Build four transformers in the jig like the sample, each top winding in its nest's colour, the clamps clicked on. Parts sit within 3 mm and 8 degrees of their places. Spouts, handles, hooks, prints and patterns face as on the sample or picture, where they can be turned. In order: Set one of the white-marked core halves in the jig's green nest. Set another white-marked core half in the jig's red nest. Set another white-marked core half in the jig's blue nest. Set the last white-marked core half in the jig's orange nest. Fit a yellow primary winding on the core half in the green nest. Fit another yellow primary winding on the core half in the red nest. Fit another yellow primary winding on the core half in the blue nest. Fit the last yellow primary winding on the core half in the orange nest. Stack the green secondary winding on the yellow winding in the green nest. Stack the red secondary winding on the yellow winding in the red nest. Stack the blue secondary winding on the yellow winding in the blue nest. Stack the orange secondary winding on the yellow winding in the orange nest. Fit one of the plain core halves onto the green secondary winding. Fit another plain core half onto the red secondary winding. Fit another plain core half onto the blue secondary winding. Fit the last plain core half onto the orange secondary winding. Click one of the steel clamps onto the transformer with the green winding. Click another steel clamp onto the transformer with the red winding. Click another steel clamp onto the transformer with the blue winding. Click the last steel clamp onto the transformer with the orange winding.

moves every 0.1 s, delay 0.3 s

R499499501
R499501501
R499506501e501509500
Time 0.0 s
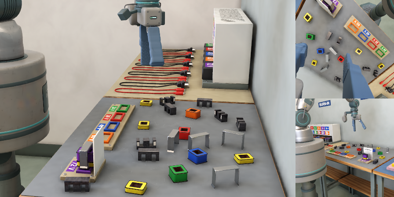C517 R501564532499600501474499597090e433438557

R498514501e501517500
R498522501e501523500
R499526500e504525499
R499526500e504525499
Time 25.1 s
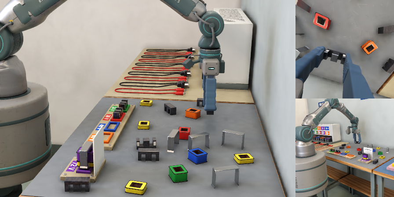C517 R543605564501600500506500600054e459487570

R438498497500502501500
R438498496500502501500
R438499496500502501500
R438499496500502501500
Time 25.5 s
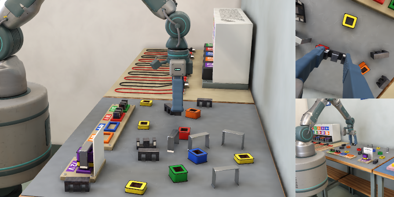C517 R519605562501600500509500600054e446474569

R439501496499502501500
R441503496499502501500
R449509497
R459513498500501501500
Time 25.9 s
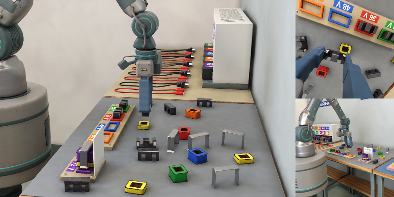C517 R494605560501600501511499599054e432465568

R475514499500501501500
R488512500
R496507500
hold
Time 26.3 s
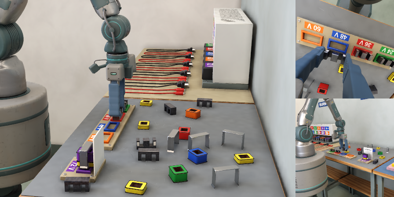C517 R475609558500600500513500599054e428463567

hold
hold
hold
hold
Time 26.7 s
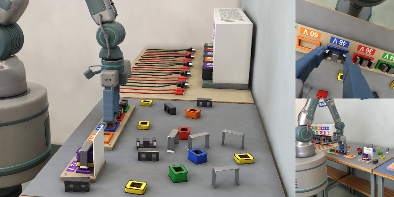C517 R474612558500600500514500599054e429464567

hold
R500499500
hold
hold
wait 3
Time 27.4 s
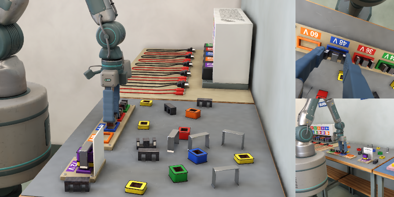C517 R474612558500600500514500599054e430464567

hold
R499502501
R498505501
R498507501
R498506501
R499504501
R499502501
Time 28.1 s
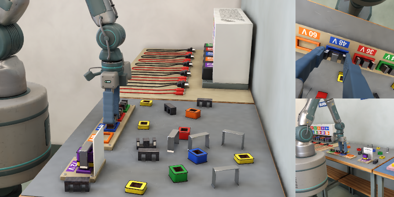C517 R474614558500600500514500599054e431465566

hold
hold
R499500500500500500510
hold
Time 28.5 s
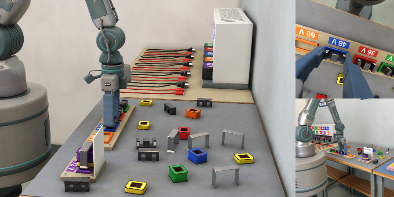C517 R474616558500600500514500599054e433466566

hold
hold
R499498501
R499496502
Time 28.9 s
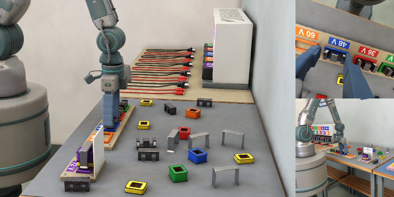C517 R474616558500600500514500599064e433466566

R499492502500502500500
R500487501500505500500
R502480498500510499500
R504474495500515499500
R508473489500519500504
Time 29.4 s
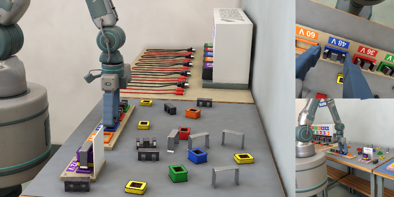C517 R474614558500600500515500599064e431464567

R513477483500521500500
R518484478500521500500
R520491476500521500500
R521496475500521500500
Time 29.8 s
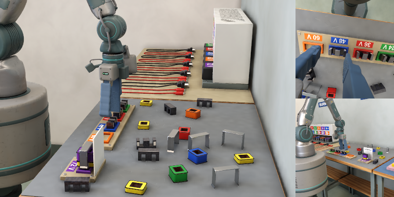C517 R477605555500600500536500593065e424461566

R521498475500521500500
R520499475500521500500
R520499475500521499500
R520499475500521499500
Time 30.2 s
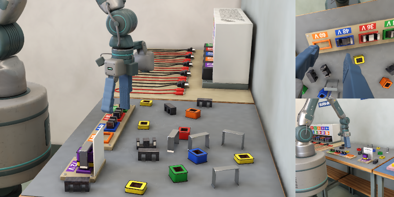C517 R485602546500600500562500579068e428464562

R521499475499521499500
R521500475499521500500
R521501475499521500500
R520504476500521500500
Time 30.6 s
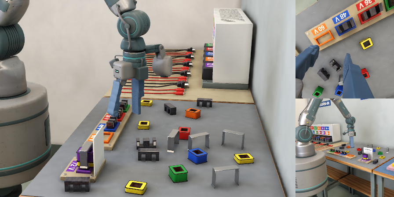C517 R494602536500600501582500557068e434468557

R519508477500520499500
R516512480500519499500
R512515486499516499500
R507515492499512499500
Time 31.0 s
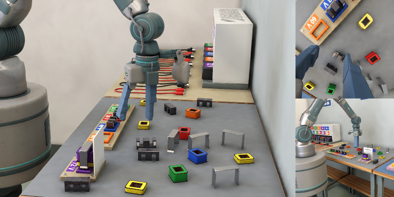C517 R503604526499600501595501530068e440474551

R503513496499507499500
R500508498500504499500
R499504500
hold
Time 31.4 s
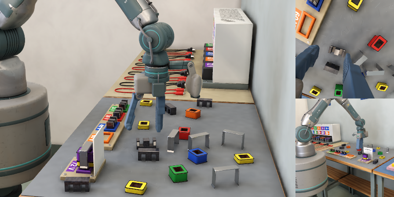C517 R508610520500600500599500510068e445479548

hold
hold
hold
R499507502500499500500
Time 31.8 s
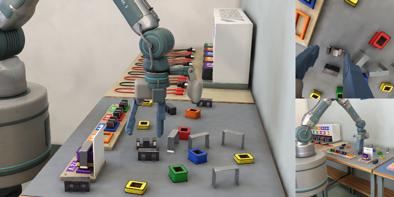C517 R508612520500600500600500508068e446479547

R499515504500498500500
R499518504500498500500
R499514502500499500490
R498507500
R497502500
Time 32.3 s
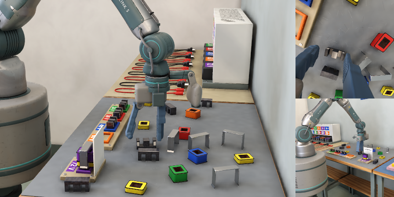C517 R508617521500600500599500510068e448482547

R497499500
hold
hold
R499498501499500500472
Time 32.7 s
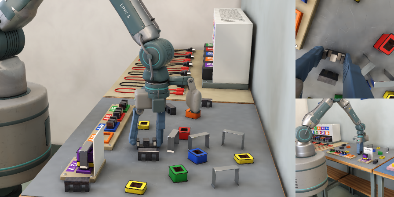C517 R507619521500600501599500510058e449483546

hold
hold
hold
R498494500500499500500
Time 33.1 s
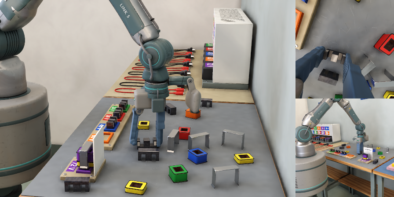C517 R507619521500600500599500510054e449483546

R498487500500497500500
R496480502500492500500
R493476503500486500500
R489477505500481500500
R485479507500479500500
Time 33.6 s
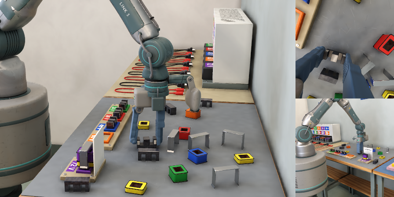C517 R507616521500600500599500513054e447480547

R481484509500479501500
R478488510500479501500
R477491510500479501500
R476493510500479500500
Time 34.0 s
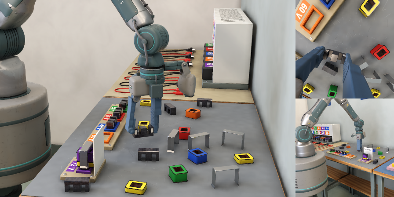C517 R503608523500600500592500538054e441474550

R475495511500480500500
R475497511500480501500
R475498511500479501500
R475499511500479501500
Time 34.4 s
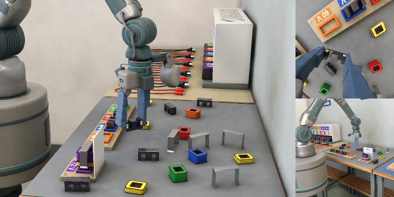C517 R494605526500600500577500564054e434469553

R475500511500479500500
R476501510500479500500
R476503510500480501500
R477505510500480501500
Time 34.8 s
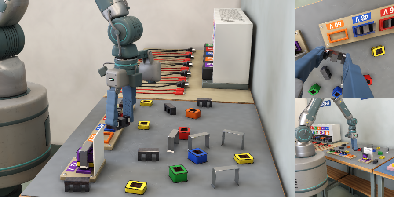C517 R484605530500600500556500583054e429465555

R479507510500481501500
R483509508500483500500
R489510505500488500500
R494510502500493500500
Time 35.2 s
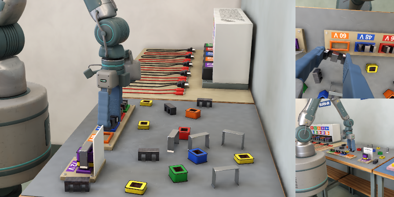C517 R476607534500600500533500594054e426464556

R496507501500496500500
hold
hold
R499498501
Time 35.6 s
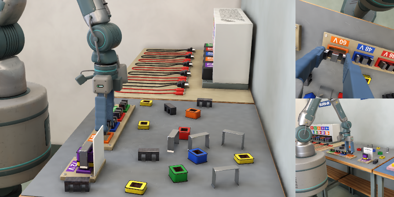C517 R471611536500600500515500599054e427465555

hold
hold
R499502501
R499505502
R499507502
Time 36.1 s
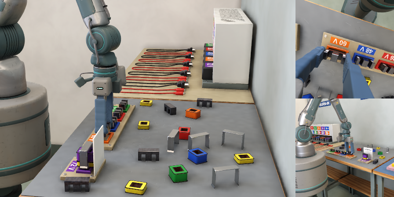C517 R471612536500600500514500599054e428465555

R499507501
R499505500
R499503501
hold
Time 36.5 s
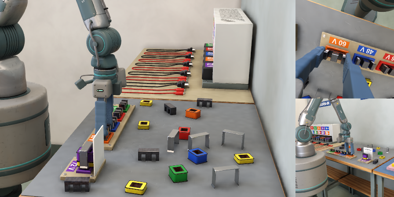C517 R471615536500600500514500599054e430466554

hold
R499499501500500500510
hold
hold
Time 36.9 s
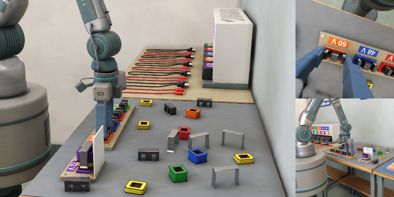C517 R471616536500600500514500599054e431467554

hold
hold
R499497501
R499495502
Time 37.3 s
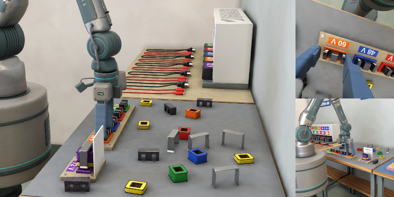C517 R471616536500600500514500599064e431467554

R499487502
R501479504500500500492
R512474515500499499500
R525475529500498500500
R536482540500497500500
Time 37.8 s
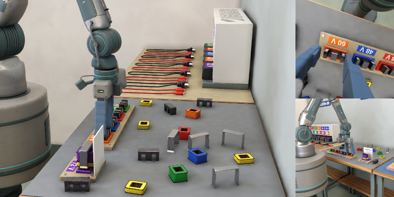C517 R471613537500600500514500599064e430466555

R540491544500497500500
R540501544500497500500
R538507543501497500500
R531514536
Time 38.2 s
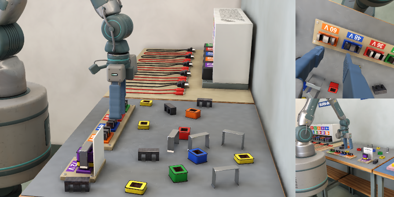C517 R484605550500600499511501599056e429464564

R523520527501498499500
R512520515
R505515507
R500507502
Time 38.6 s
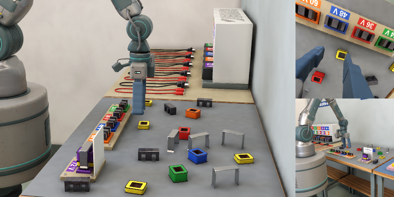C517 R497610565499600499508501600056e440469571

hold
hold
hold
R499499500
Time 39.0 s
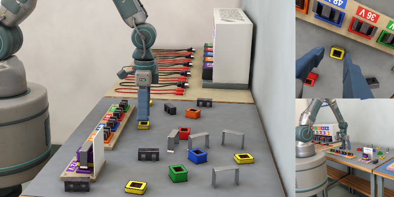C517 R498614567500600500507500600056e443472571

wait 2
R499507500
R499514500
R499517500
R500513500500500500491
R498507499
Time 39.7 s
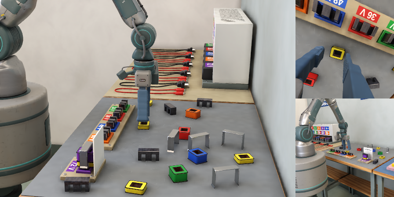C517 R498616566500600500507500600056e445474571

hold
R499498499
hold
R499499500500500499489
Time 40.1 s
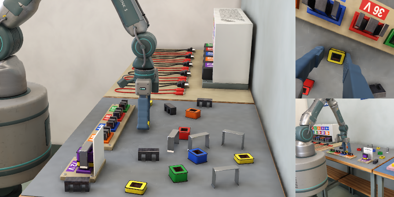C517 R498621566499600500507500600047e448476570

hold
hold
hold
R499495501
